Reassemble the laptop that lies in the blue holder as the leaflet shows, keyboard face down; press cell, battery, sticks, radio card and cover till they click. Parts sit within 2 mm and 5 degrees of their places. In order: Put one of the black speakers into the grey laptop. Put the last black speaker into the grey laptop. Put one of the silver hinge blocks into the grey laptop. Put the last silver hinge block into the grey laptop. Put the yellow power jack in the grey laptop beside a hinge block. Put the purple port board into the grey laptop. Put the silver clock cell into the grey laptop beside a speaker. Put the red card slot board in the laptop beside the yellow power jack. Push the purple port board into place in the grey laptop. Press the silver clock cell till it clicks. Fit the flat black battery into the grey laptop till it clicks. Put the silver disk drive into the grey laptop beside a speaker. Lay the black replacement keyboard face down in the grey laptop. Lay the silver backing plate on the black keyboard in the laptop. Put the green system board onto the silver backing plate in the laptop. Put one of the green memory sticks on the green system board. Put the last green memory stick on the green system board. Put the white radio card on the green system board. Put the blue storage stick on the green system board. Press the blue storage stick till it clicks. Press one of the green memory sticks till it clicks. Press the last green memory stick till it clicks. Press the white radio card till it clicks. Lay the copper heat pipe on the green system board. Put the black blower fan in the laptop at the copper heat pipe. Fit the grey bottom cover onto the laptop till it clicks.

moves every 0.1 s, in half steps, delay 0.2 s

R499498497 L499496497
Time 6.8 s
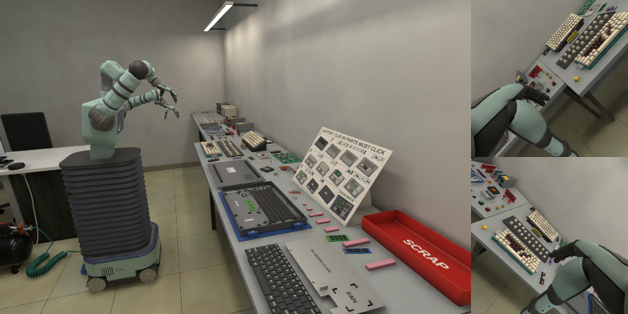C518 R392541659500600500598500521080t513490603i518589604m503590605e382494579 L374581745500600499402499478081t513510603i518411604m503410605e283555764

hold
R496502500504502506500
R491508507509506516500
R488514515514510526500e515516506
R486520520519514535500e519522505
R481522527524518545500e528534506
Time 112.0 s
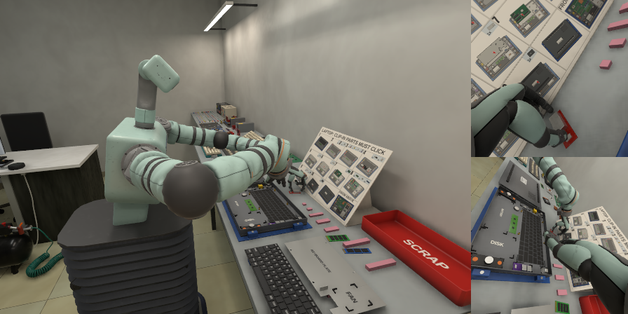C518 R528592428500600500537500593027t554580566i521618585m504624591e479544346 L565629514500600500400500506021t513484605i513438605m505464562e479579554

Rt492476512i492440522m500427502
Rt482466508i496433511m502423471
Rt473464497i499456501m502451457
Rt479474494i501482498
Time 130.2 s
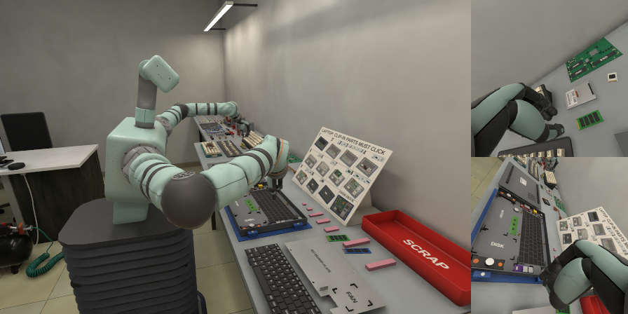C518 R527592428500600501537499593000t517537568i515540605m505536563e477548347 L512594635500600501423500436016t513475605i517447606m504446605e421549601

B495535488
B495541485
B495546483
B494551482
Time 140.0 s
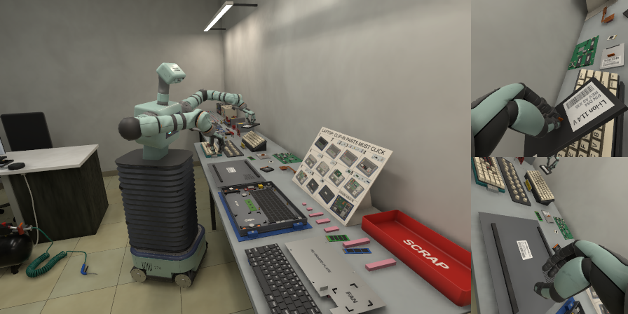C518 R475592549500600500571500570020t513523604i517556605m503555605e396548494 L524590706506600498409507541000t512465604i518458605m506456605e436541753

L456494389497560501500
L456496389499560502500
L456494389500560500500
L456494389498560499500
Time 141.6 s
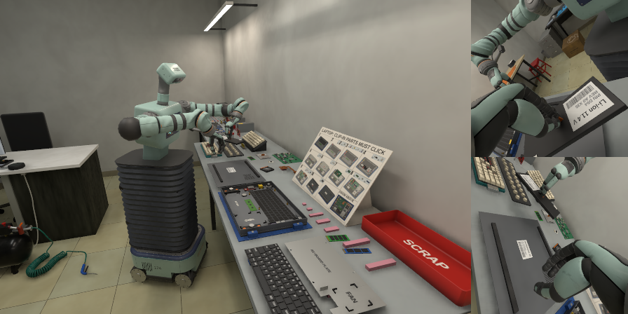C518 R475592549500600500571500570020t513523604i517556605m503555605e396548494 L487590609495600495562507578000t513465604i518458605m506456605e483564699

L456504396498556499500t509468480m498513493
L457514398498554499500
L466542421498544499500
L478572451499528497500m500510494
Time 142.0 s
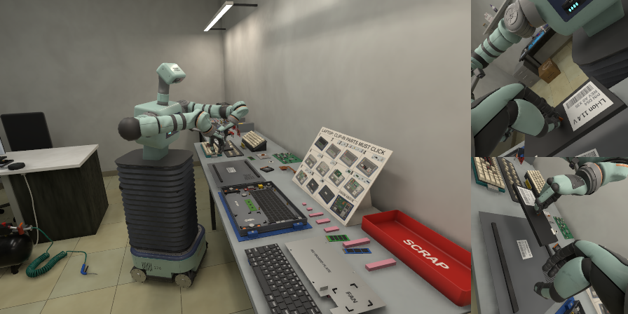C518 R475592548500600500571500570020t513523604i517556605m503555605e396548494 L478591585493600498590508543000t513465604i518458605m505456605e482562666

L489574479499512497500
L497556497
L500530504498500499500i497524485m497512492
hold
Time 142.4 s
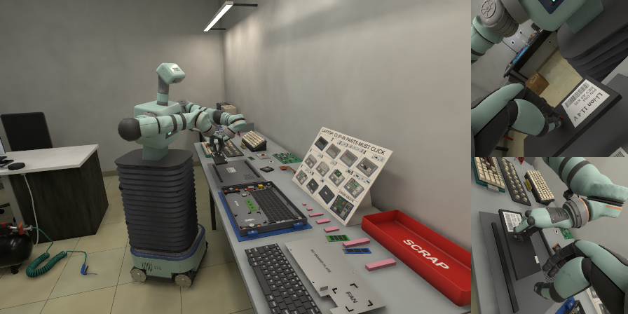C518 R474592548500600501571500570020t513523604i517556605m503555605e396548494 L474606575493600499597507525000t515466604i518458605m507457604e474566646

L499498504m498511493
L497496503i497525485m500508495
Lt506468481m500506497
hold
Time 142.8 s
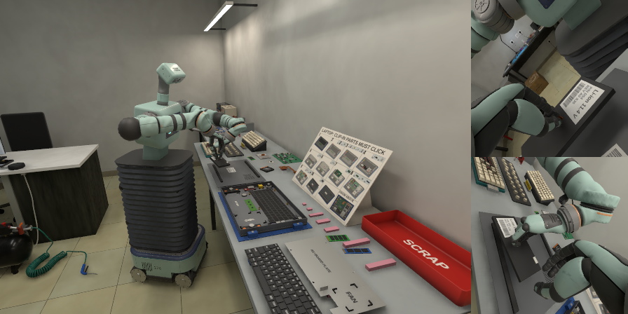C518 R474592549500600501571500570020t513523604i517556605m503555605e396548494 L474609575493600498597507525000t515465604i518457606m504458604e473569645

Lm499509495
Lt505469481m500508496
R498496506 L499494508i497526484m501506497
Lm502504498
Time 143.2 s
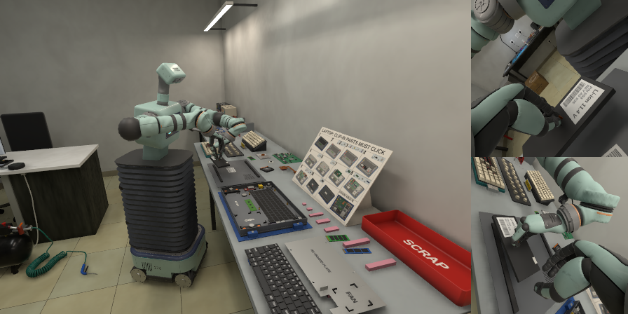C518 R475592549500600501571500570020t513523604i517556605m503555605e396548494 L474609575493600498597507525000t515465604i518457606m502457604e473569645

R498496506
Lt505469481m501507496
hold
hold
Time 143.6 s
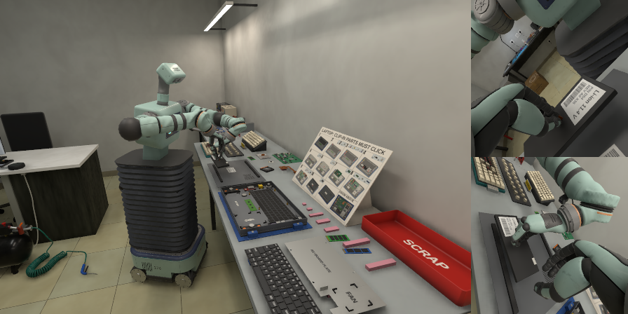C518 R475592549500600500571500570020t513523604i517556605m503555605e396548494 L474609575493600498597507525000t515465604i518457606m503456605e474569646

B502495500
B506487500
B511477500
B515468500
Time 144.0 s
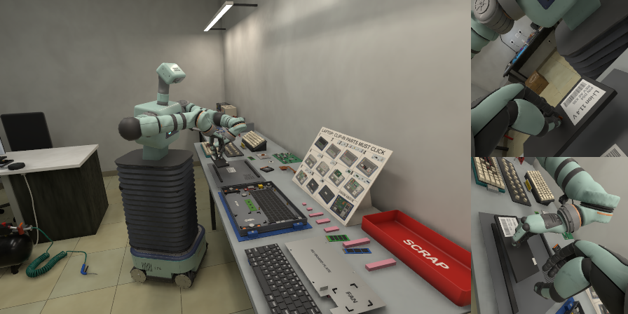C518 R475591548500600500571500570020t513523604i517556605m503555605e397548491 L475608574493600498597507525000t514465604i518457606m502457604e474569643

Lt504469481 B519460499
B522454499
B524449500
B526444500
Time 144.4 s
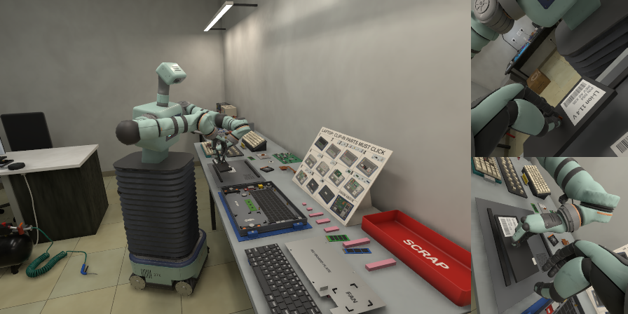C518 R480592528500600501572500570020t513523604i517556605m503555605e402549473 L480609554493600498597507525000t514465603i518457606m502456604e479569625

B528441499
B528441499
B528441499
B527443500
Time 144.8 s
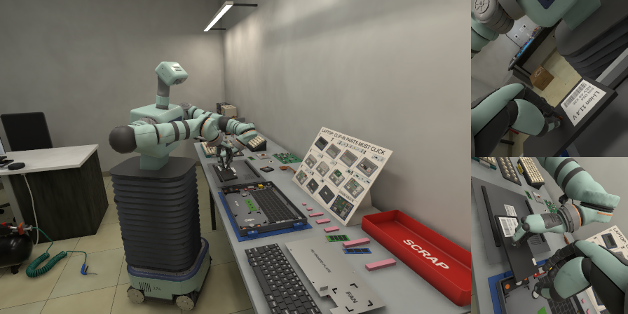C518 R487592500500600501572500570020t513523604i517556605m503555605e409548446 L487609526493600498597507525000t514465603i518457606m502456604e486569597

Lt504470482i497527484 B525446500
B523451499
B520458499
B516465500
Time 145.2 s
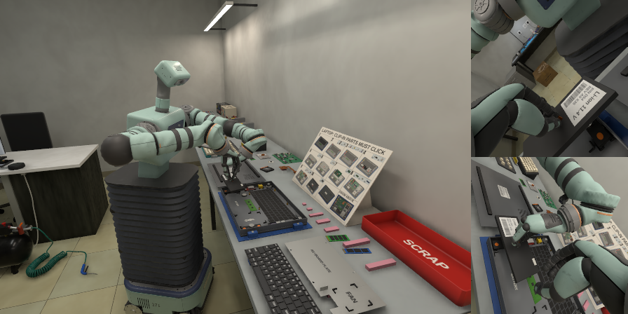C518 R493592477500600501572500570020t513523604i517556605m503555605e414548426 L493609503493600498597507525000t513465603i518457606m502456605e492569577

B513473500
B509482500
B504492500
hold
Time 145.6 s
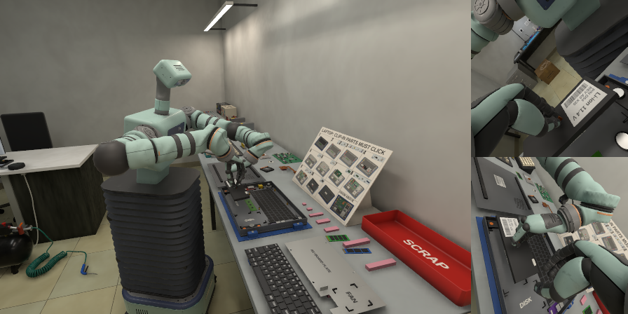C518 R497592460500600501572500570020t513523604i517556605m503555605e419548406 L497609487493600499597507524000t513465603i518457606m502456605e497569559

hold
hold
hold
hold
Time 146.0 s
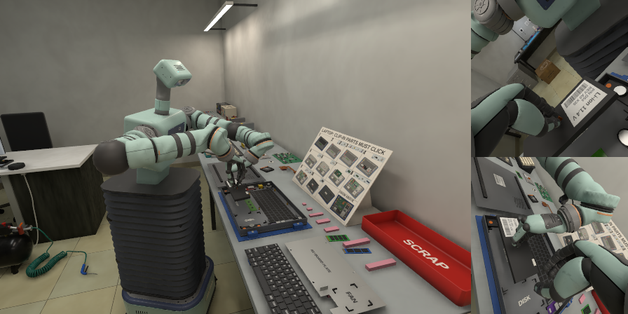C518 R497591461500600500572500570020t513523604i517556605m503555605e419548406 L497609487493600498597507524000t513465603i518457606m502456605e497569558

Lt503470482i497527483m502509495
hold
hold
hold
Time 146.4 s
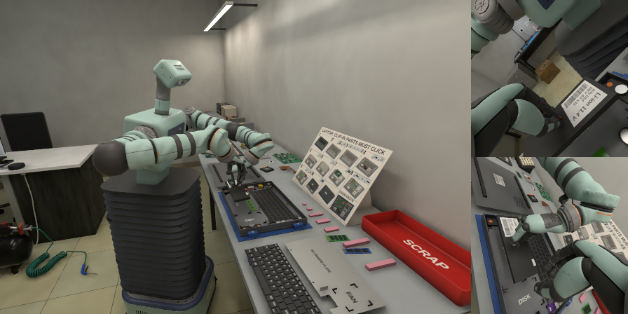C518 R497592460500600501572500570020t513523604i517556605m503555605e419548406 L497609487493600498597507524000t512465603i518458605m503456605e497569558

L499512502497502503500
L500528500495506507500
L500530500495506507500
L499524502496504505500t506470483m501512494
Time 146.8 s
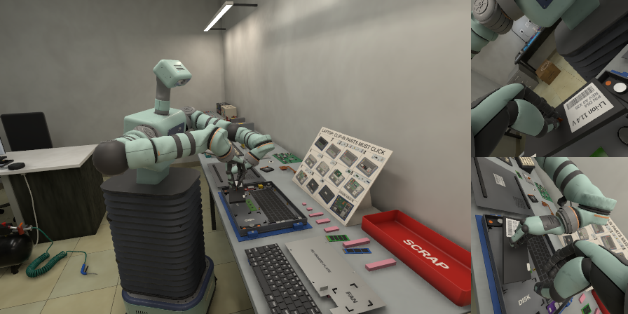C518 R497592461500600501572500570020t513523604i517556605m503555605e419548406 L497612487490599497597510522000t511465603i518459605m503455605e495571556

L499512504497504503500
hold
L497496503
hold
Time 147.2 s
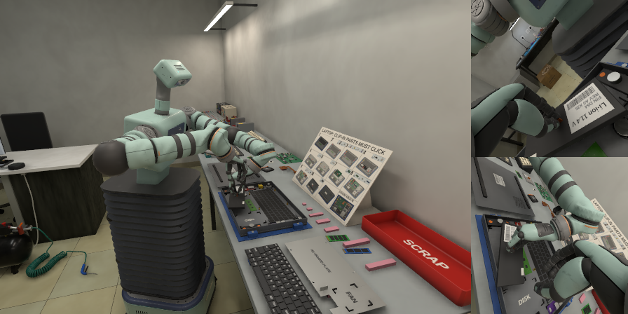C518 R497592461500600501572500570020t513523604i517556605m503555605e419548406 L497616486487599495597514519000t511465604i518459605m503455605e494573555

L499496504500498500500
L499494504500492500500
L496494505497484501500
L496494505497482501500
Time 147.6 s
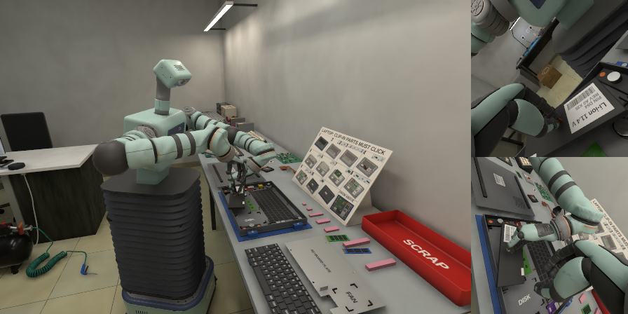C518 R497592461500600501572500570020t513523604i517556605m503555605e419548406 L497617486487599495597514521000t511465604i518459605m503455605e494573555

L498494506497480501500
L496494505497480501500t507469483i497525485m501512493
L496496505497480501500
L496496505497482501500
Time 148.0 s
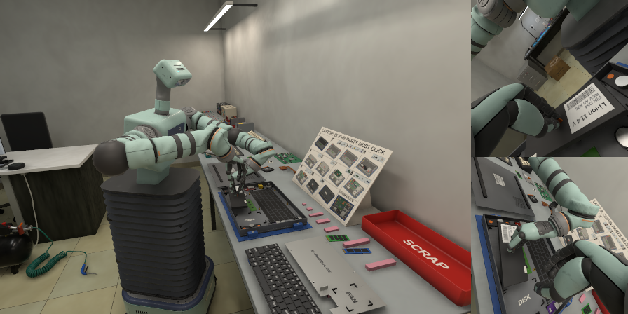C518 R497592461500600501572500570020t513523604i517556605m503555605e419548406 L497616486487599491593515534000t511465604i518459605m503455605e497576561

L497496503497484501500
Lt508468482
L499494504
hold
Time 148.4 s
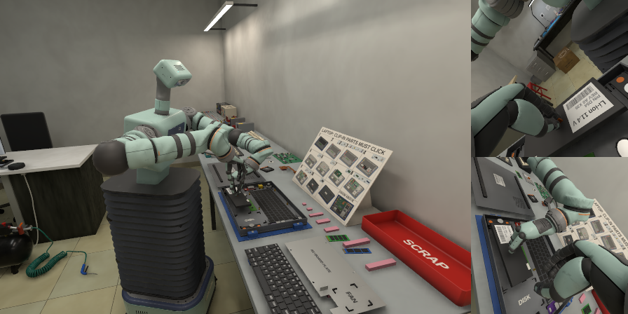C518 R497592461500600501572500570020t513523604i517556605m503555605e419548406 L497616487488599488587516546000t511466604i518459605m501456605e499579568

hold
L497500503503506497500
L496506500506514496500
L496516500504512495500
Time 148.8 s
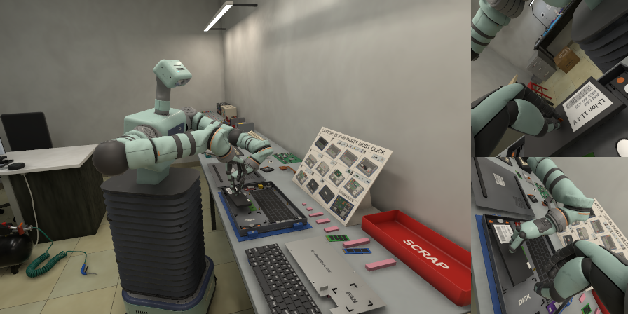C518 R497592461500600501572500570020t513523604i517556605m503555605e419548406 L497617487488599490588515544000t512466604i518459605m501456605e499579567

L497522501503506497500
L499514504
hold
L497496503498502499500
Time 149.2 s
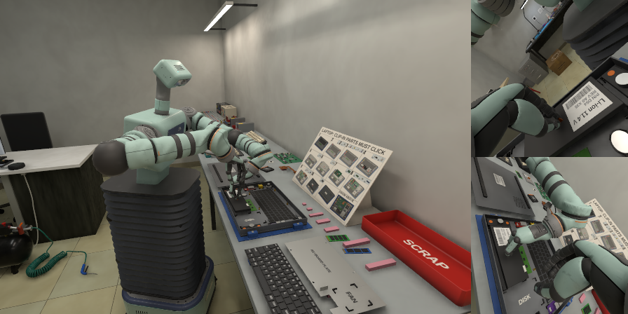C518 R497592461500600501572500570020t513523604i517556605m503555605e419548406 L497621486490599493591512539000t512466604i518459605m501456605e497579563

hold
hold
hold
hold
L499502502501500498500
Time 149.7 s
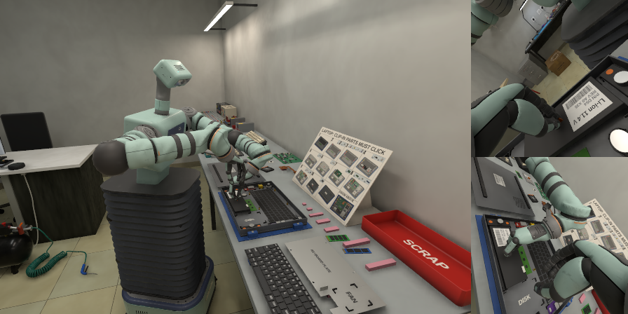C518 R497592461500600501572500570020t513523604i517556605m503555605e419548406 L496621486490599493592512538000t512466604i518459605m501456605e497580563

L499508502501502496500
hold
L499498504
hold
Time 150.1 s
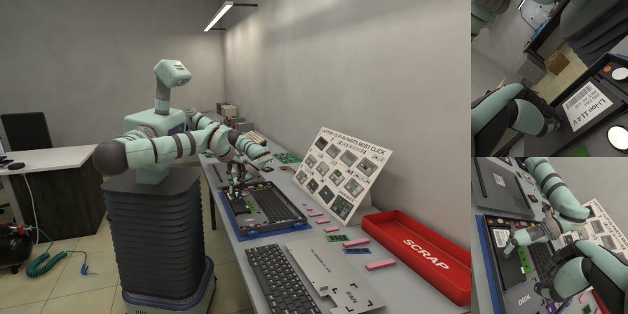C518 R497592461500600501572500570020t513523604i517556605m503555605e419548406 L497623486491599494592511538000t512466604i518459605m501456605e496580563

hold
L499504504
L497512503
L497518503
L499524502t506467479i497523486m503510494
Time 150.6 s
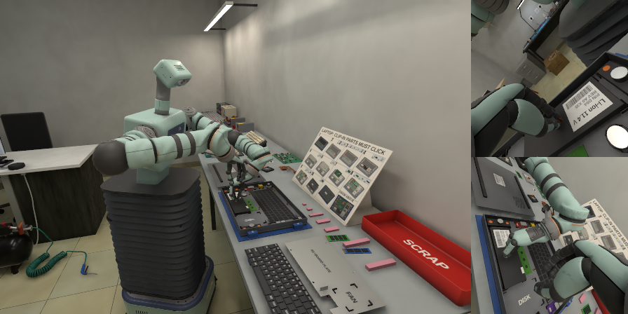C518 R497591461500600501572500570020t513523604i517556605m503555605e419548406 L497623486491599493592511538000t512466604i518459605m501456605e496580563

L499526502
L497524501
L497516501
L497506501
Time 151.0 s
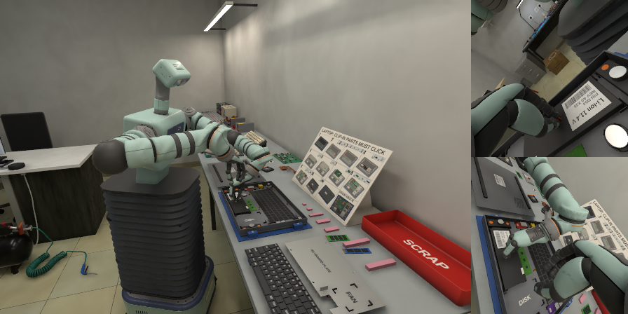C518 R497591461500600500572500570020t513523604i517556605m503555605e419549406 L497624487492599493592510538000t511465603i518458605m502455605e496580562

L497498501
L497490503
L497490503
hold
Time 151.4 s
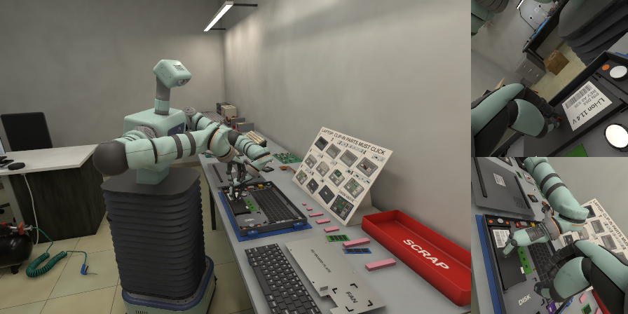C518 R497592461500600501572500570020t513523604i517556605m503555605e419549406 L497624486491599494592510538000t512465603i518458605m502455605e496580562

hold
hold
Lt504475487i498518491m502508496
Lt501491497i499506498m501503499
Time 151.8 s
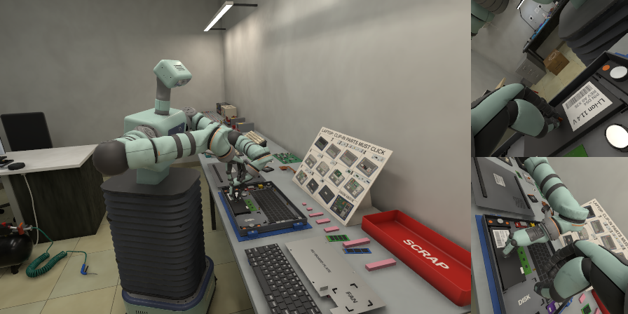C518 R497592461500600501572500570020t513523604i517556605m503555605e419548406 L497623486491599494592511538000t512465603i518458605m502455605e496580563

Lt500501500i500499500m500499500
Li500499500m499499500
Lt500501499i500498499m499498499
Lt500501500i500497500m499497500
Lt500504500i501492499m500494500
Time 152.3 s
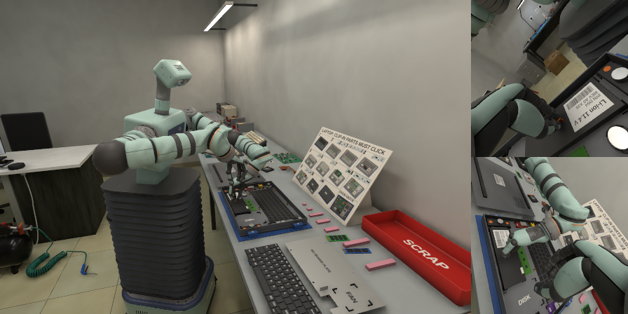C518 R497591461500600501572500570020t513523604i517556605m503555605e419548406 L497623486491599493592511538000t511468604i518457606m502454605e496580563

Lt501507500i500489499m501494500
Lt501505500i500492500
Lm501498501
L497494503t501501501
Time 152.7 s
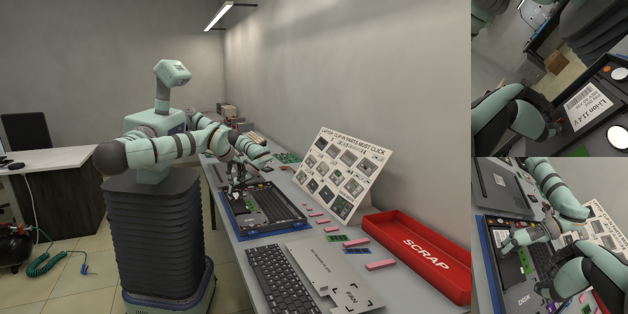C518 R497592461500600501572500570020t513523604i517556605m503555605e419548406 L497623486491599494592511538012t512473604i518449604m502448605e496580563

L497480503m501499500
L502466507
L509462533500492500500e524484539
L515466563500484500500e536494580
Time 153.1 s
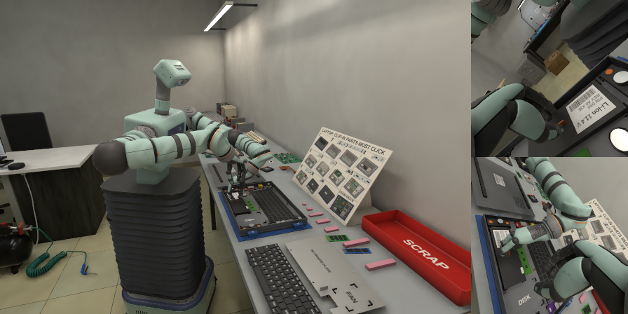C518 R497592461500600501572500570020t513523604i517556605m503555605e419548406 L497619487491599494592510538016t513475605i518446605m503446605e497578563

L522480594500476500500e535508611
L529492616502470501500
L532498625504468501500
L533498623504468501500
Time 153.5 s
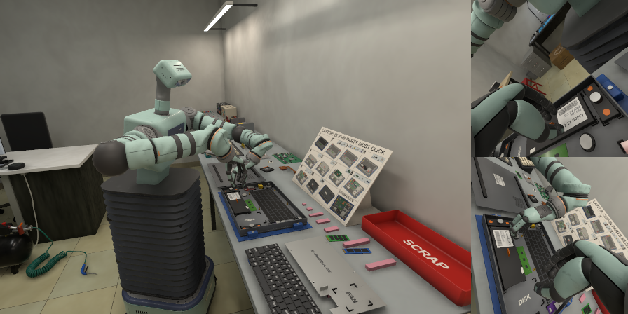C518 R497592461500600501572500570020t513523604i517556605m503555605e419549406 L501615502493599492586510551016t513475605i518446605m503446605e503578580

L531498623504468500500
L531498623504468500500
L533500623504468501500
L535500624504468501500
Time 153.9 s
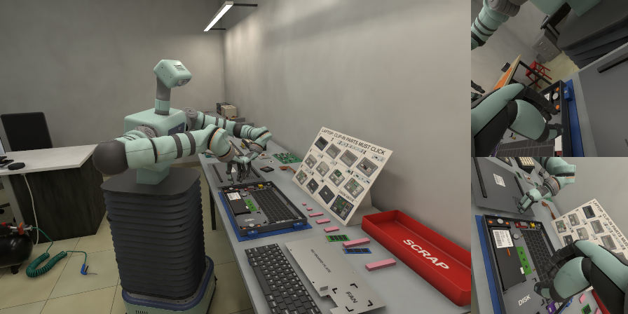C518 R497592461500600501572500570020t513523604i517556605m503555605e419548406 L508615529496600493571508570016t513475605i518446605m503446605e503580610

L533498623504468501500
L533498623504468501500
L533498623503468499500
L533498623504468500500
